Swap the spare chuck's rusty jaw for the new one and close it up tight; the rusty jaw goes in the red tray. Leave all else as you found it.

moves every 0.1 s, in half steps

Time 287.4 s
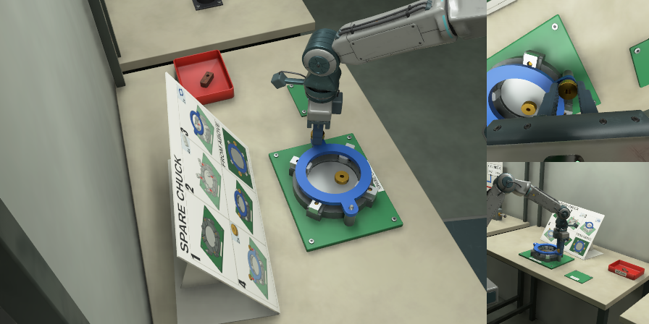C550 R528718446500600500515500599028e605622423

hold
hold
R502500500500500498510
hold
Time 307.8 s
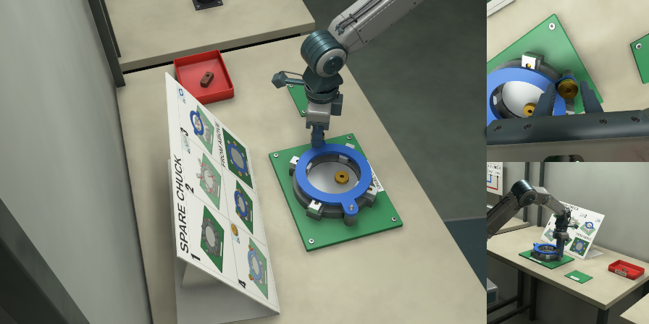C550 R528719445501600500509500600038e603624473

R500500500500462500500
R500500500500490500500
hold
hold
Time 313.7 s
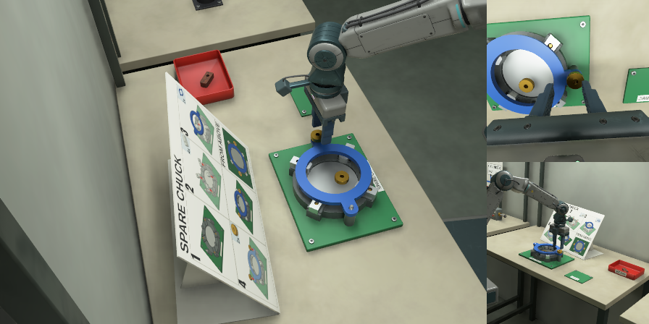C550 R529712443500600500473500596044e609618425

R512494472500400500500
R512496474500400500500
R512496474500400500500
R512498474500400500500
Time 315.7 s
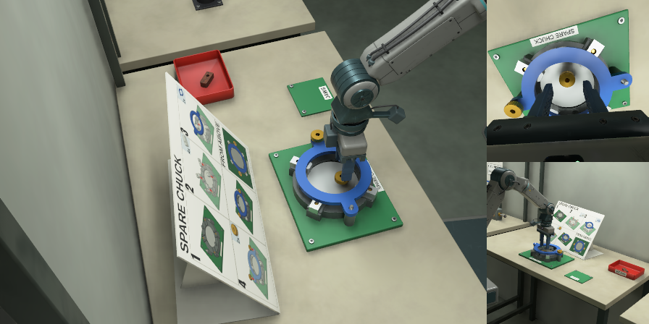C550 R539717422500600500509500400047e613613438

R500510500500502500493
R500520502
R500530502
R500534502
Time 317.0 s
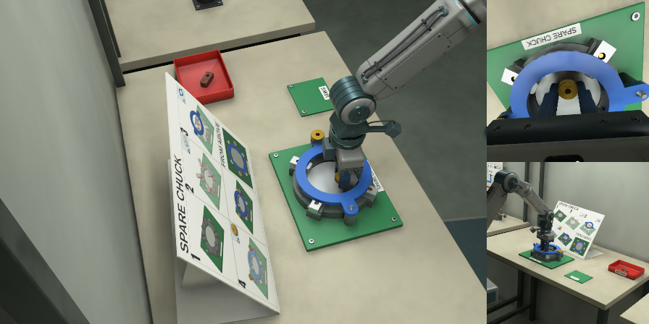C550 R539727422500600500508500400029e608616437

hold
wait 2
R500486500500496500500
R500472500500484500500
R501462498500450500500
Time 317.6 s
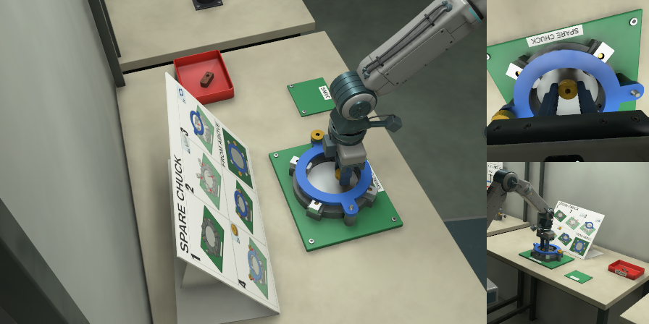C550 R539723422501600500518500402028e609615437

R501460494500416500500
R502466491500402500500
R501472485500398502500
R500476482500398502500
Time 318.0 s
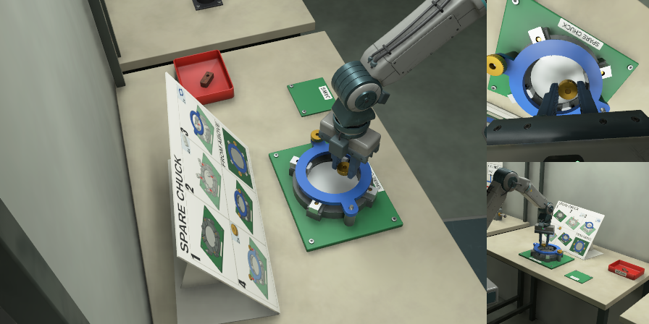C550 R539716419500600500580500440028e612613442

R501482477500398500500
R503488477500398500500
R502492475500398500500
R502496475500398500500
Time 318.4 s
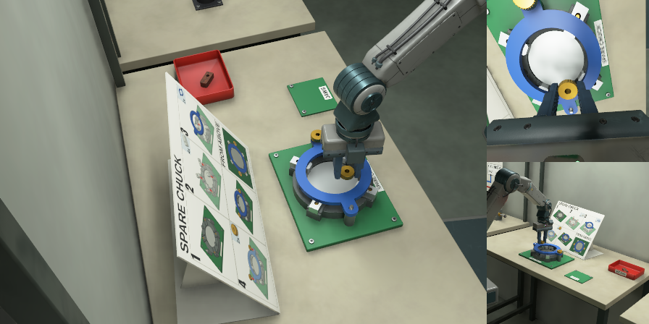C550 R540714414500600500599500514028e611613446

R500498473500398502500
R500500473500398502500
R502498473500398500500
R502500473500398500500
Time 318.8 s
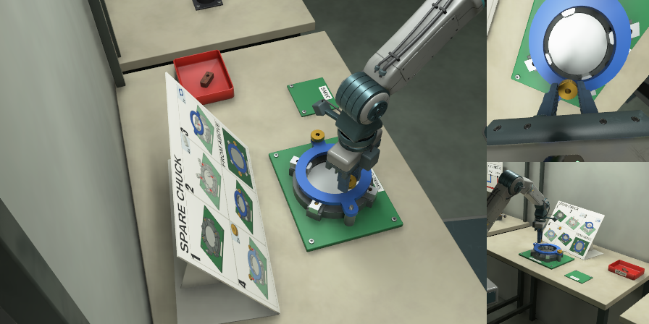C550 R540713408500600500561500579028e608615449

R502500473500398500500
R501500471500398500500
R503502468500400500500
R501504469500408500500
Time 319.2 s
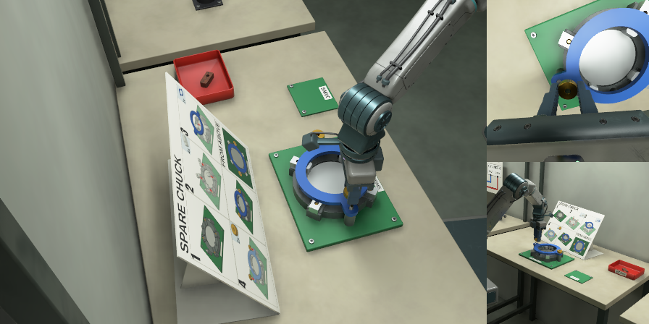C550 R540714402500600500498500600028e604619452

R501506471500420500500
R502508481500448500500
R500506492500476500500
R501502498500492500500
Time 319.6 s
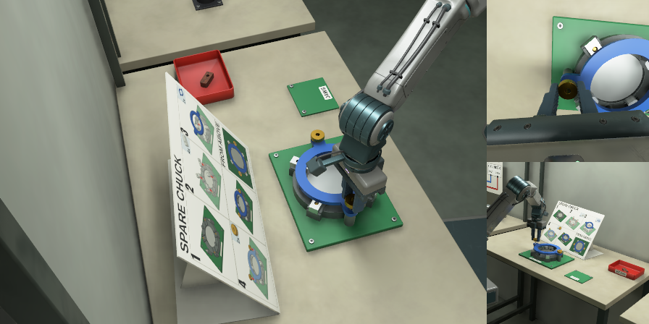C550 R540715398501600500457500590028e600622452

hold
hold
hold
R500502502500498500500
R500504502
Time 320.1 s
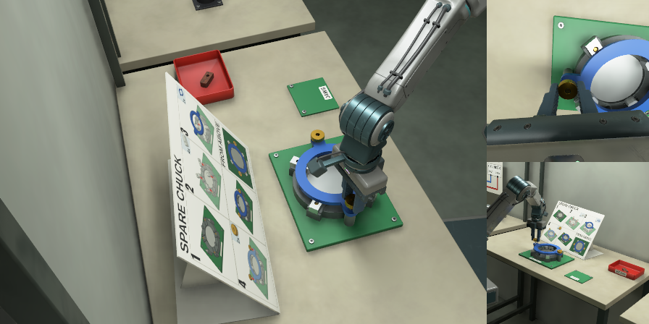C550 R540715398501600500457500590028e600622453

R500506502
R500508500
R500510500
R500510500
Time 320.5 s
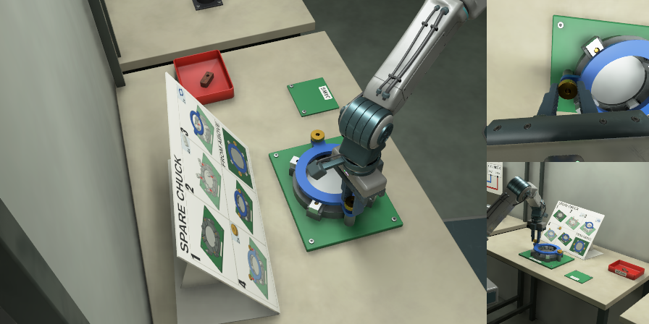C550 R540718398501600500456500590029e600622453

hold
hold
R500502500500546500500
R500502498500592500500
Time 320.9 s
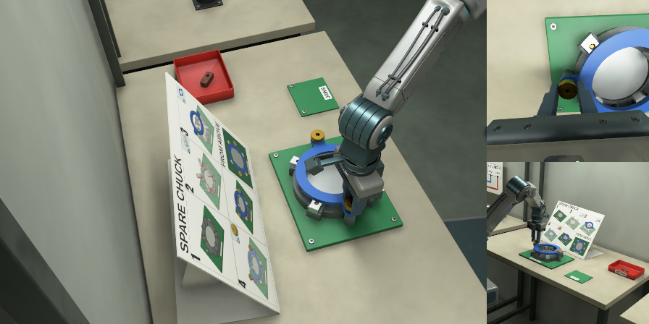C550 R540718398501600500469500595028e600622451

R500502498500606500500
R500502498500606500500
R500502498500608500500
R500502500500608500500
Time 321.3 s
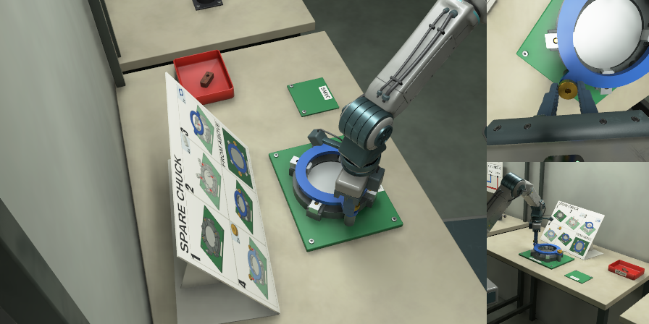C550 R540718398500600500556500583028e603619445

R500502500500608500500
R500502500500608500500
R500502500500608500500
R500502500500606500500
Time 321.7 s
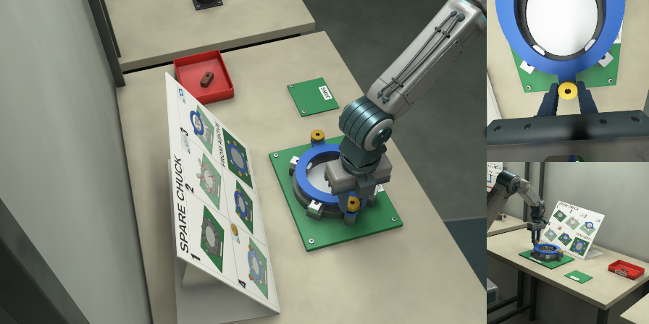C550 R540718398500600500599500515028e606617439

R500502500500606500500
R500502500500608500500
R500502500500608500500
R500502500498608499500
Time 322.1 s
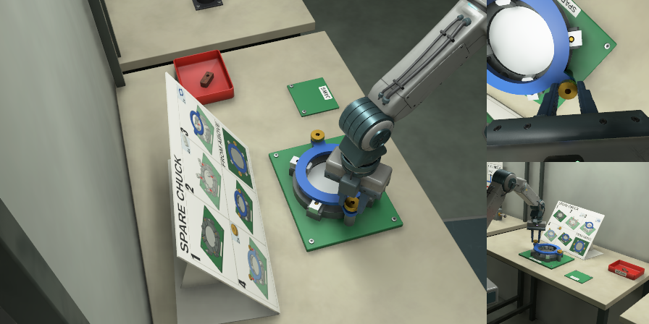C550 R540718398500600500579500439028e609616433

R500502500498608499500
R500502500500606500500
R500502500500606500500
R500502500500608498500
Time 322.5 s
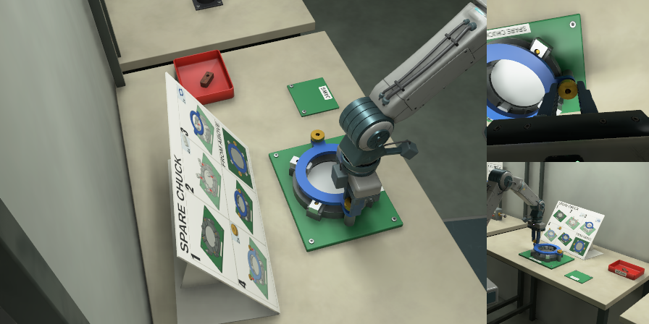C550 R540718398500600500520500402028e611615427

R500502500500608498500
R500502498500608500500
R500502498500608500500
R500500498498606500500
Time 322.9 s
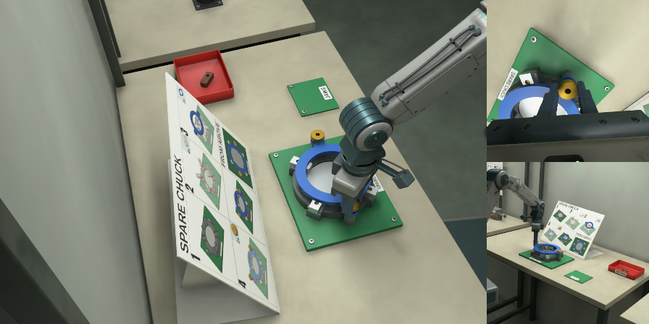C550 R540718398501600500442500419028e613616422

R500500498500606500500
R500500498500608500500
R500500498498608500500
R500500498498606500500
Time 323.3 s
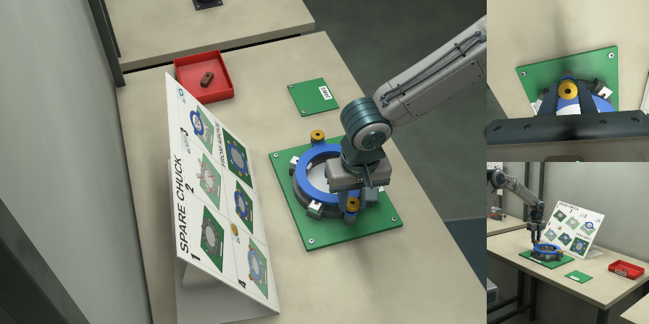C550 R540718398500600500400500496028e615616416

R500500498500606500500
R500500498500608498500
R500500498500608498500
R500500498500606500500
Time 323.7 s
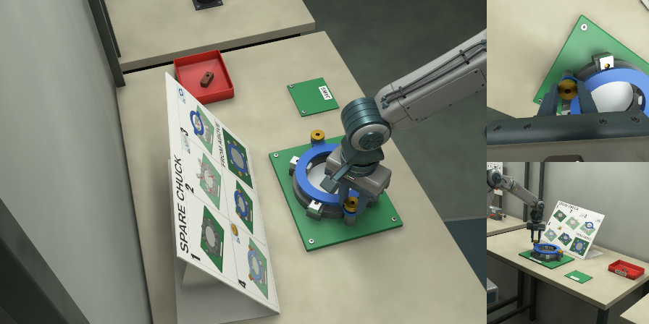C550 R540718398501600500422500563028e617618410

R500500498498606500500
R500500498498600500500
R500500498500564500500e506512474
hold
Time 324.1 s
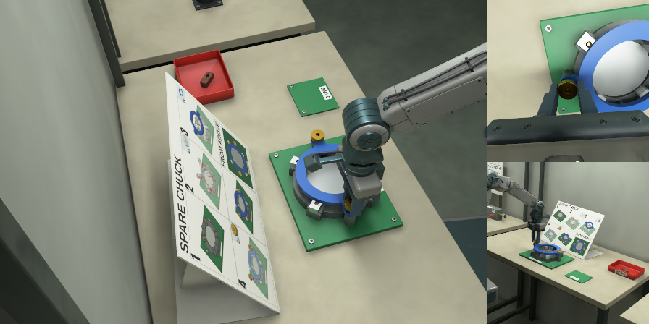C550 R540718398500600500478500598028e619620404

hold
hold
R500500498498500500510
hold
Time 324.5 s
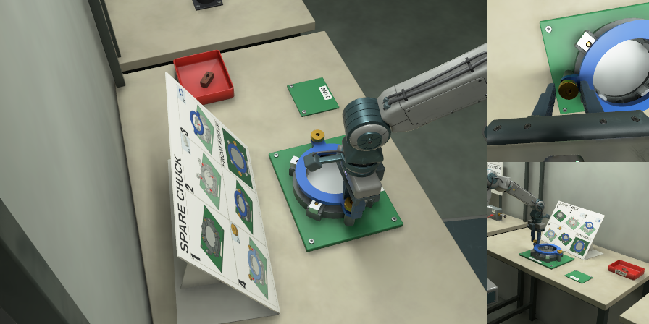C550 R540718398500600500480500598038e619620403

hold
hold
R500500502500474500500
R500500502500432500500
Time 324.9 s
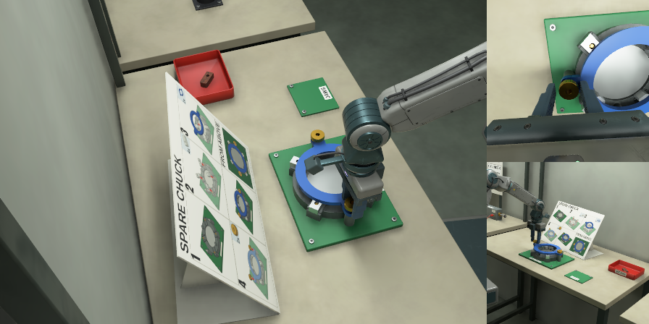C550 R540718398500600500466501594038e619620404

R500498502500402500500
R500498500500392500500
R500500500500392500500
R500500500500394502500
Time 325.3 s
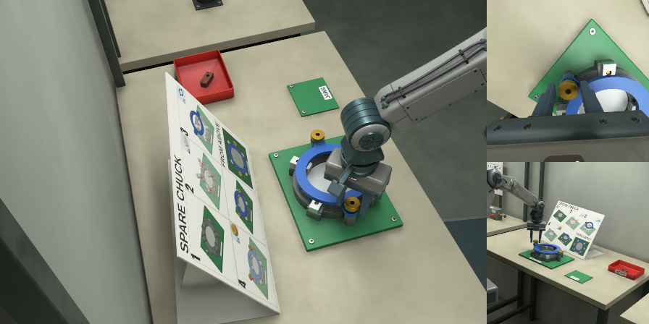C550 R540718398501600500413501549038e617618410

R500498500500394502500
R500498500500392500500
R500500500500392500500
R500500502500394500500
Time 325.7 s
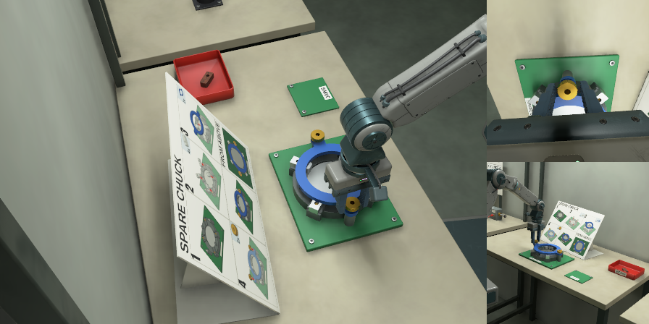C550 R540718398500600500404500470038e615616417

R500500502500394500500
R500500500500392500500
R500500500500392500500
R500500500500394500500
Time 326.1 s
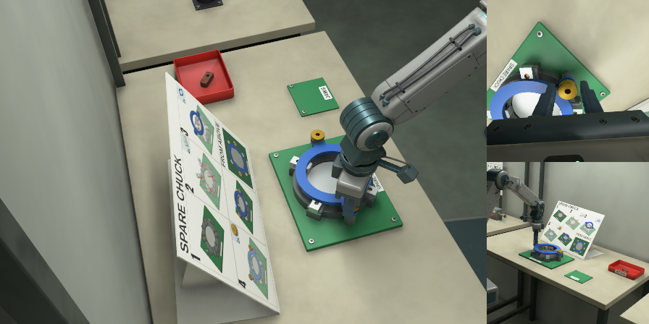C550 R540718398500600500465500406038e613616422

R500500500500394500500
R500500500500392500500
R500500500500392500500
R500500500500394500500
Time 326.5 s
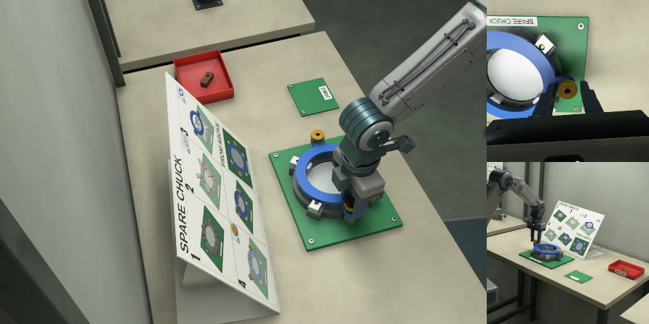C550 R540718398500600500535500406038e611616428

R500500500500394500500
R500500500500394500500
R500500500500392500500
R500500500500392500500
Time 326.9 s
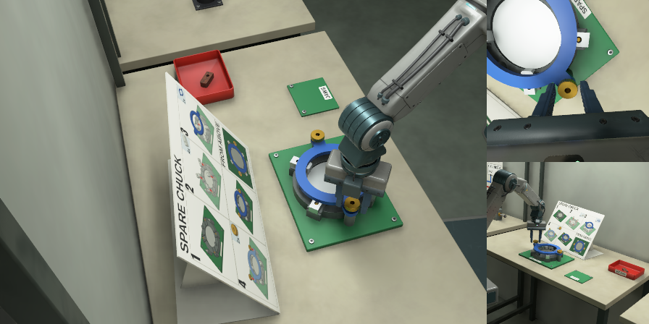C550 R540718398501600500596499471038e609616434

R500500502500394500500
R500500502500394500500
R500500500500392500500
R500500500500392500500
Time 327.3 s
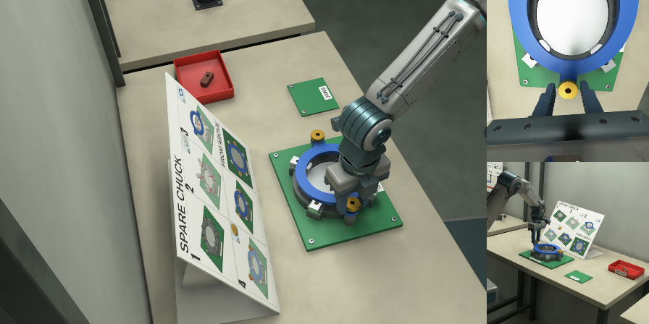C550 R540718398501600500587499550038e606617440

R500500500500394500500
R500500500498394500500
R500500500498392500500
R500500500500392500500
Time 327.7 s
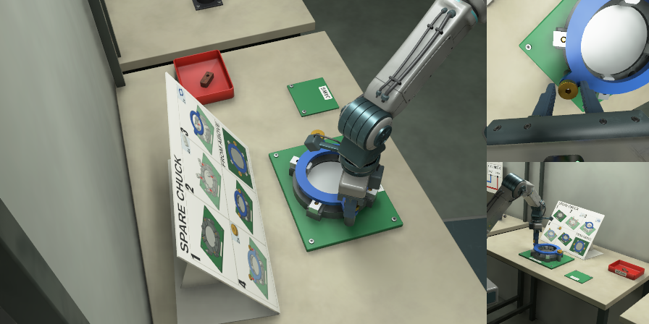C550 R540718398501600500523500597038e603619446

R500500500500394500500
R502500500500394500500
R500500500500418500500
R500500500500460500500
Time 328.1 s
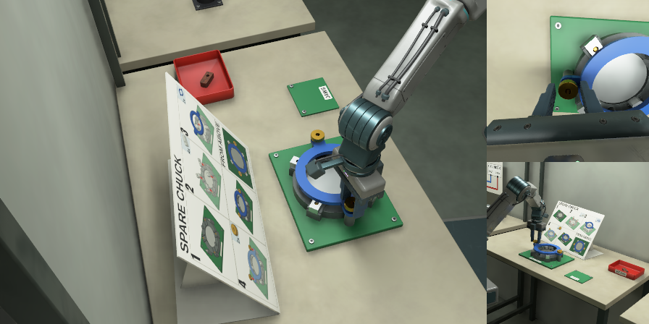C550 R540718398501600500458500591038e600622451

hold
hold
hold
R500500500500500500462
hold
